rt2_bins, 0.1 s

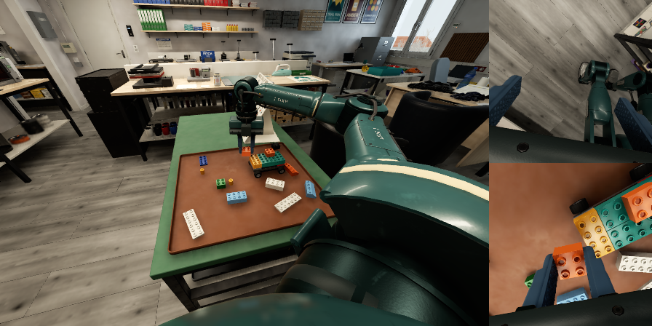R 458 -422 969, 0 0 -100, -71 -70 0, 30. L 272 331 1023, 1 -1 -100, 1 -100 1, 110. Base. Head -44 37. Camera 92 -60 1297, 57 -55 -60, -69 -72 0

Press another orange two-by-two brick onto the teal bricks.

0 116 113 132 128 129 142 254 128 128 128 128 128 128 0 128 128 128 128 128
